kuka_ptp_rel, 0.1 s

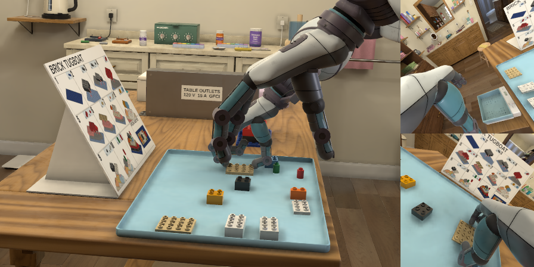R joints 138 38 -111 116 54 -63 81, 741 -42 15, 0 -1 -100, 99 16 0, 31, tips 24 22 136, 24 94 137, 9 54 92. L joints 104 98 -50 123 76 -78 46, 582 543 215, 0 0 -100, -94 -33 0, 119, tips 22 14 152, 30 -130 154, 6 -130 154. Torso joints 281. Base. Camera 458 1436 438, 24 -94 -23, -97 -26 4

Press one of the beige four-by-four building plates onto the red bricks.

R: PTP_REL {A1 -0.10, A2 0.01, A3 -0.02, A4 -0.03, A5 -0.11, A6 0.03, A7 0.02}
R: GRIP(31.2)
